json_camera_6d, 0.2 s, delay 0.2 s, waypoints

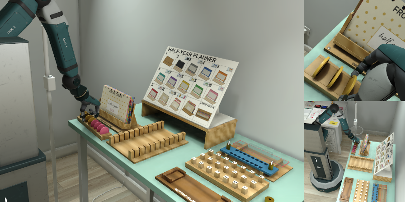R -293 81 1394, -20 89 40, 80 -9 60, 24, tips 15 19 124, 15 73 125, 6 44 70. Base. Camera 603, 5 -94 -34
{"arm": {"position": [-0.293, 0.081, 1.394], "rotation": [-0.572, -0.437, 0.694, 0.797, -0.095, 0.597], "gripper": 0.024, "thumb": [0.015, 0.019, 0.124], "index": [0.015, 0.073, 0.125], "middle": [0.006, 0.044, 0.070]}, "base": [0.000, 0.000, 0.000]}

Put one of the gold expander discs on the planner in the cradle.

{"arm": {"position": [-0.292, 0.065, 1.388], "rotation": [-0.572, -0.435, 0.695, 0.799, -0.104, 0.593], "gripper": 0.010, "thumb": [0.016, 0.028, 0.122], "index": [0.016, 0.063, 0.124], "middle": [0.006, 0.044, 0.066]}, "base": [0.000, 0.000, 0.000]}
